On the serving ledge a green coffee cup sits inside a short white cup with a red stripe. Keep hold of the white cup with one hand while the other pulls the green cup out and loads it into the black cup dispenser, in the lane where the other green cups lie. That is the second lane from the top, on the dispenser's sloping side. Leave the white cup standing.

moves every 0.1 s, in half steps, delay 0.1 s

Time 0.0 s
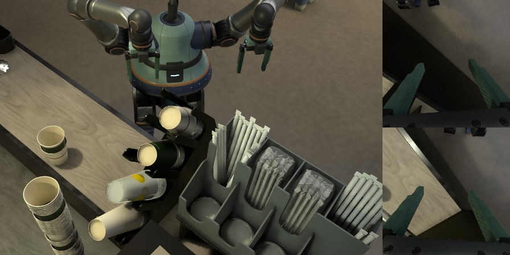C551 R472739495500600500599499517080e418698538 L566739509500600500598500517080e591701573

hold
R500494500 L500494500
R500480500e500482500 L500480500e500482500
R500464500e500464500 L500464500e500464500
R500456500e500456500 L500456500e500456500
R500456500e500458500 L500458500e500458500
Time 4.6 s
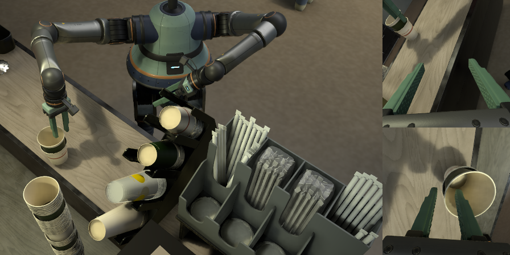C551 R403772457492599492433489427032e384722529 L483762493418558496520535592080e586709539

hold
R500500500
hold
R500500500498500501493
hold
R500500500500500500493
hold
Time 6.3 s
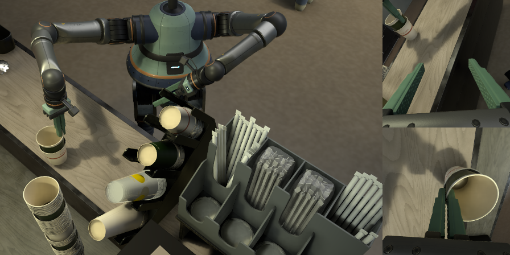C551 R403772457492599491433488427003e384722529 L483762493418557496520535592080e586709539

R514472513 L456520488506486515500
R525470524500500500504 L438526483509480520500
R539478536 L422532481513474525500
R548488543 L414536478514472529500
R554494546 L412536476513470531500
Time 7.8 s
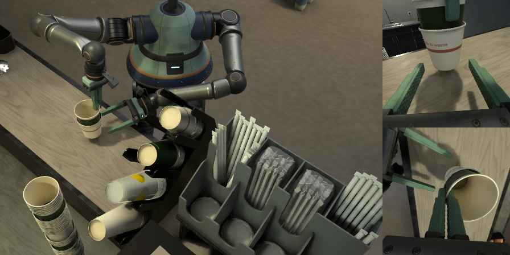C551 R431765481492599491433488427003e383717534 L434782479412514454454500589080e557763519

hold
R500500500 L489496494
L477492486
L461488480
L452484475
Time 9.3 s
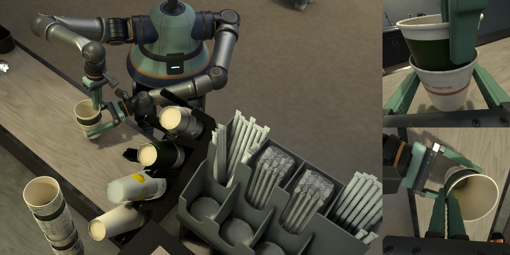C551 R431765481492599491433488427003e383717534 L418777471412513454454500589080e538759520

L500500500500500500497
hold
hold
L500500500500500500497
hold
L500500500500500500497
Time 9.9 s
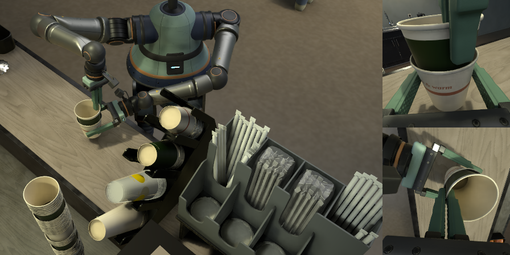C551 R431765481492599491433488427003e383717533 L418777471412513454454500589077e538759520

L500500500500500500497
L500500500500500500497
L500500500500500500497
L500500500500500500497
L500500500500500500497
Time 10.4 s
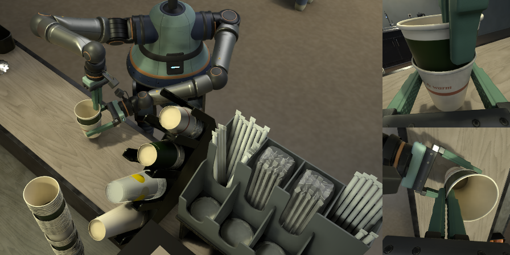C551 R431765481492599491433488427003e383717533 L418777471412513454454500589073e538759520

R500498500501500502490 L500500500500500500490
R500496500 L500500500500500500490
R500492500500500500500 L500500500500500500490
R500490500
R500488500
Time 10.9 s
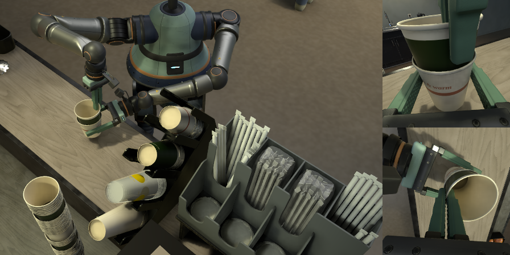C551 R431764481492599491433488427003e384717533 L418777471412513454454500589071e539758520

R500486500
R502486499
R502486499
R500488500 L500504500500500500490
R501488502
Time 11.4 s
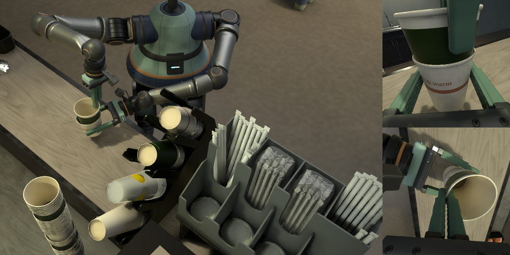C551 R431761481492599492433488427003e384716533 L418776471412513454454500589069e539758520

R501488502
R500486500
R500486500
R502486499
R503488501 L499506498501498497490
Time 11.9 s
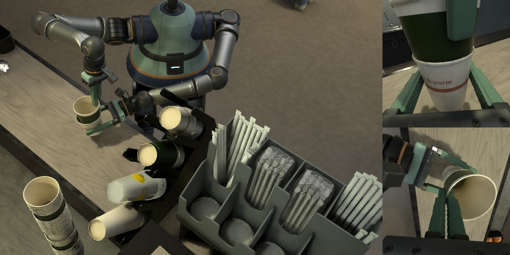C551 R431759481492599491433488427003e385715533 L418776471412513455454500589067e539758520

R501488502
R500488500 L500504500500500500500
R500488500
R500488500 L500504500500500500490
R500488500
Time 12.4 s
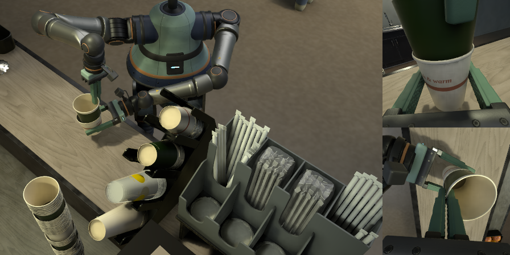C551 R431756481492599491433488427003e385714533 L418776471412513455454500589064e539758520

R500486500
R500486500
R500486500
R500488500 L499504498500500500490
R500488500
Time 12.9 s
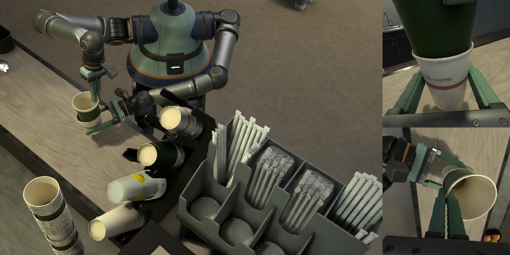C551 R431753481492599491433488427003e386713533 L418776471412513455454500589062e539758520

R501488502
R501486502 L500506500
R500488500
R500492500 L500506500502498499490
hold
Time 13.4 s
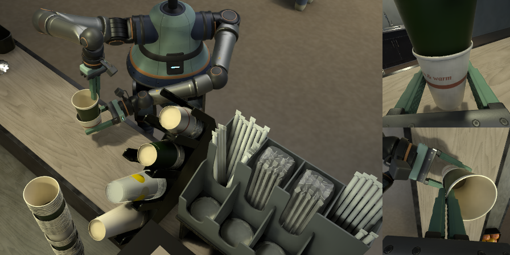C551 R431751481492599491433488427003e386712533 L418776471412513455454500589059e539758520

L500504500500500500500
hold
hold
R500494500
R500492500
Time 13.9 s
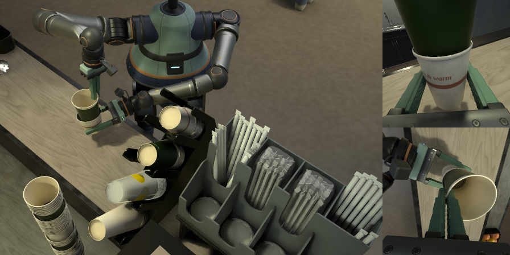C551 R431751481492599491433488427003e386712533 L418776471412513455454500589059e539758520

R500488500
R500488500
R500488500
R500488500
R500488500
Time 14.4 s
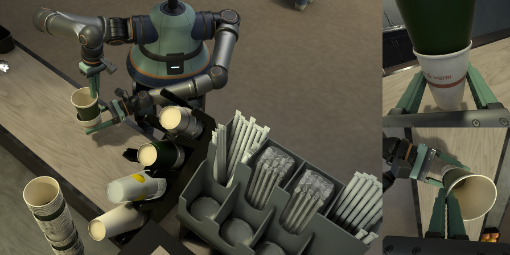C551 R431748481492599492433488427003e387711533 L418776471412513454454500589058e539758520

R500488500
R500488500 L500504500500500500504
R502488499
R502488499
R500488500
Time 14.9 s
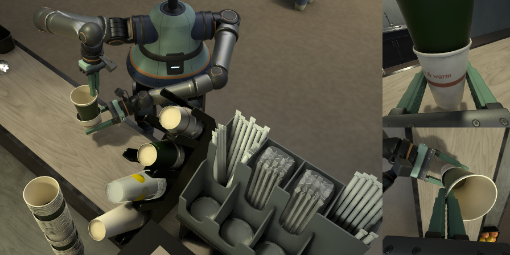C551 R431746481492599492433488427003e388710533 L418776471412513454454500589056e539758520

R500488500 L499504498502500499504
R500488500
R500490500 L500504500
R500492500
R500494500
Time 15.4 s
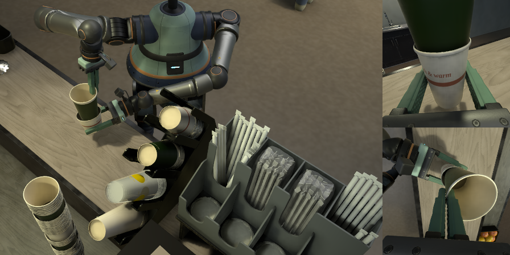C551 R431744481492599492433488427003e388710533 L418776471412514455454500589055e538758520

hold
hold
L500504500500500500510
hold
hold
R500498500
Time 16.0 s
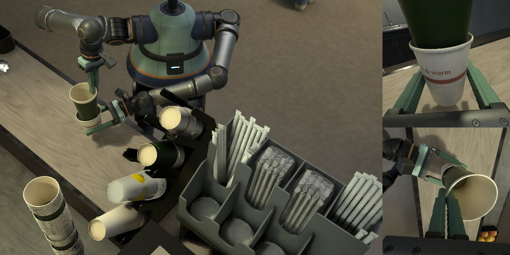C551 R431743481492599491433488427003e389709533 L418777471412514454454500589065e539758520

R500496500
R500492500e504490505 L498500501500500500490
R500488500
R500476496498500501500 L500502500
R496470486497500503500
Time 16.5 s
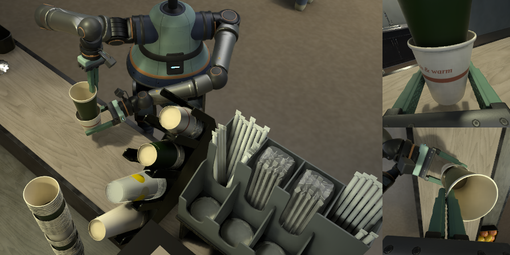C551 R431741481492599491433488427003e390707534 L418777471412514454454500589061e538758520

R493468464492498508500
R491474443488496512500
R490490424487496514500
R489508413487498514500
R491530417491498510500
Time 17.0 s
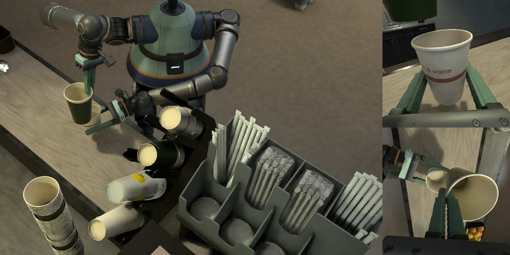C551 R429735470485598484436478427003e396704530 L418777471412513454454500589057e538758520

R495548426
R497566436502502499500e517520469
R500576448505502496500e515524468
R503584455509502492500e512532467
R504584464511502489500
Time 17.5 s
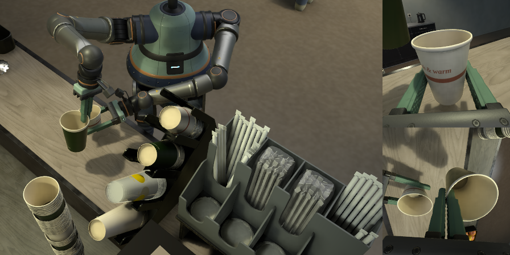C551 R427751450482597484436476427003e404710518 L418777471412513454454500589056e538758520

R505580470511504489500
R502572475509504492500
R504558483506502493500
R502544490503500497500
R501528497
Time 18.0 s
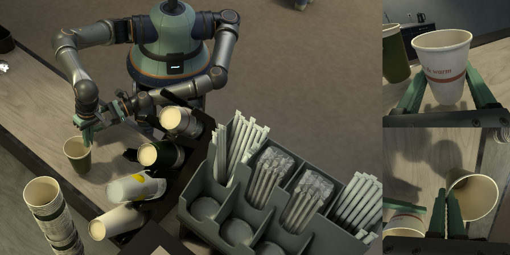C551 R428770443490599492433488427003e406719512 L418777471412514454454500589056e538758520

R500516500
hold
hold
hold
R500500500500500500525 L500500500500500500506
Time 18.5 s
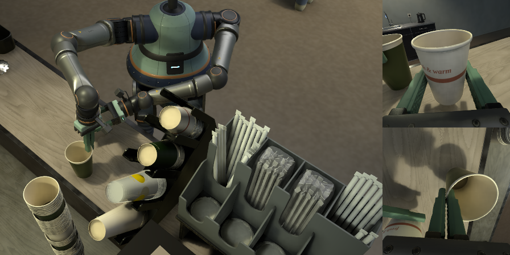C551 R428774443490599493433488427003e405720512 L418777471412513454454500589056e538758520

hold
hold
L500500500500500500497
hold
hold
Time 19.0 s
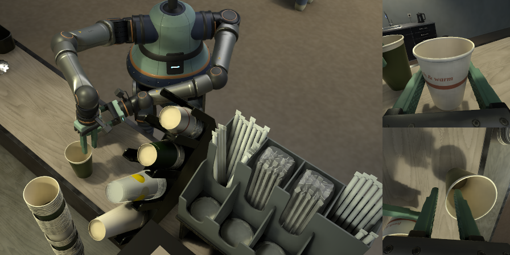C551 R428774443490599493433488427028e405720512 L418777471412513454454500589063e538758520

L500500500500500500496
hold
hold
R501484502500500500540
R501468502499500498540 L500500500500500500503
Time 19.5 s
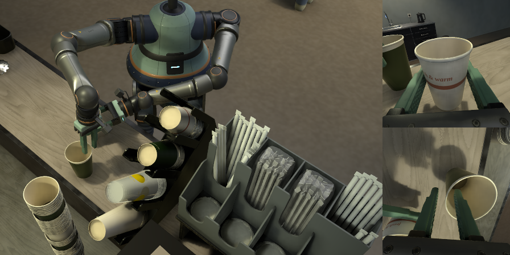C551 R428773443490599493433488427028e405719512 L418777471412514454454500589060e538758520

R494452502495500493540
R483448505489498489540
R462460503478494479534 L500500500500500500497
R448482500469492468500
R443500498465490458500
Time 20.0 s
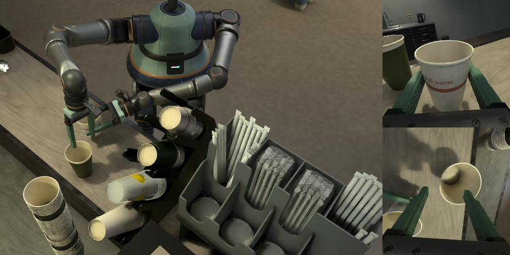C551 R422762444506597478433487427073e392720521 L418777471412513454454500589063e539758520

R449512498464486457500 L498500501500500500496
R462526497466484456500 L500500500500500500490
R472536495469482452500
R482544493473480451500 L500500500500500500503
R491550493476480454500
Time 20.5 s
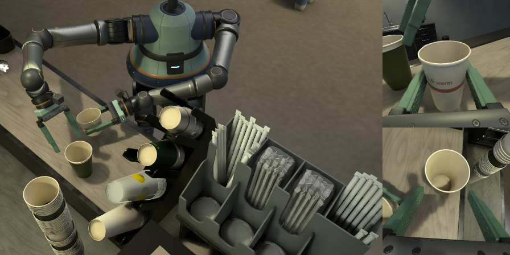C551 R412770443549575455440492420080e373739538 L418777471412514455454500589061e539758520

R498556494478482453500
R501556493481482454500 L500500500500500500497
R503560492482482453500
R505556491482484458500
R502542495486490467500 L502500499500500500490
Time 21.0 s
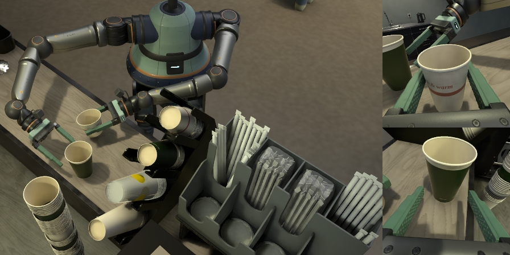C551 R412786441581539455452499412080e373749537 L418777471412514455454500589062e538758520

R503526497490494476500 L500500500
R504510498493496488500e509506485
L500500500500500500504
hold
hold
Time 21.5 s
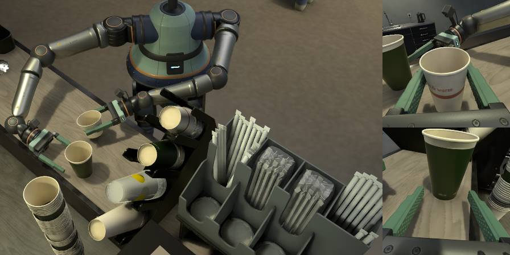C551 R412789440586527456454499411080e375751533 L418777471412514454454500589062e538758520

hold
hold
R506504498502500499500
R515506494
R525512487
R533514482
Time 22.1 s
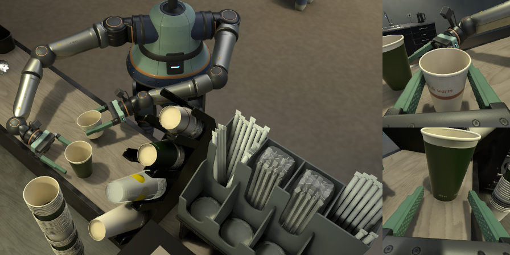C551 R415790439586527456454500411080e376752532 L418777471412514454454500589063e538758520

R537516480501498502500
R535516481
R527512486
R518508490
hold
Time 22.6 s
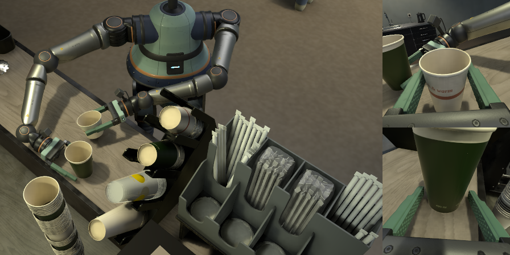C551 R423794435586528457455500410080e379753527 L418777471412514454454500589063e538758520

hold
R500500500
hold
R500500500500500500483
hold
hold
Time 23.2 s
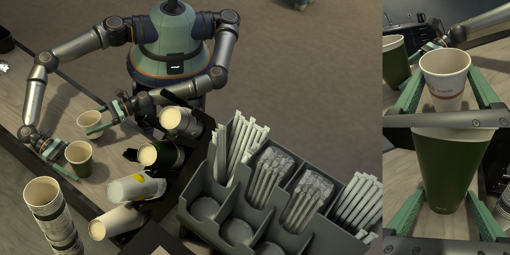C551 R423794435586528457455500411070e379753527 L418777471412514454454500589063e538758520

hold
hold
hold
R502486499500502500500
R503466497
R509438490500508500500
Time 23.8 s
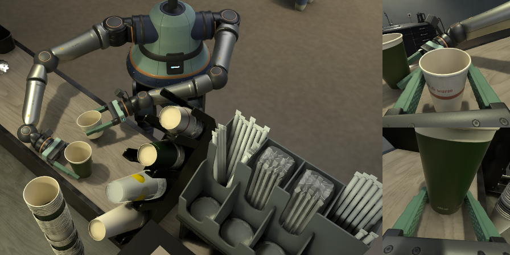C551 R424791434586528456455500411063e378752528 L418777471412514454454500589063e538758520

R517416480500516500500
R528404473500522500500
R530400468500528500500e490462517
R531400465500530500500e496458510
R534400466500530500500e502458504
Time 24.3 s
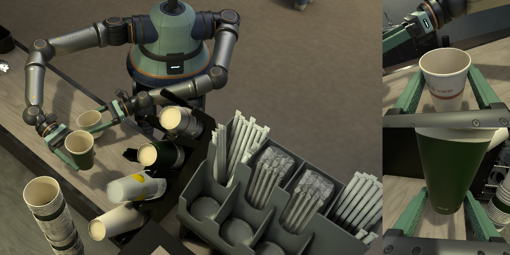C551 R430766426574528439437500423063e375743533 L418777471412514454454500589063e538758520

R534400466500528500500e510448498
R533398464499528498500e518436492
R531400465499530498500e526428489
R532398467500530500500e536420487
R532398467502530499500e547414487
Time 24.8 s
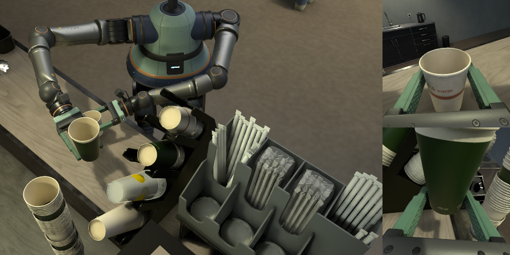C551 R439739417556528422419500442063e381726531 L418777471412514454454500589063e538758520

R531400465502530499500e558412488
R529404466499528498500e567414489
R526410469499528498500e567428489
R519430479499522498500e550454490
R513454486500514500500e533476490
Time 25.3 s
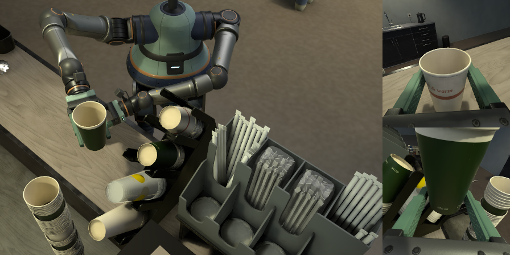C551 R447715409535528411407500463063e397706527 L418777471412513454454500589063e538758520

R505478491500508500500e517490495
Re506498498
hold
hold
hold
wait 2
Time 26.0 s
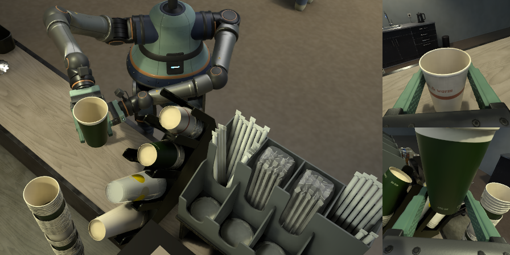C551 R447712408532528409406500467063e399705527 L418777471412514454454500589063e538758520

R498502501
hold
R499500498
hold
hold
hold
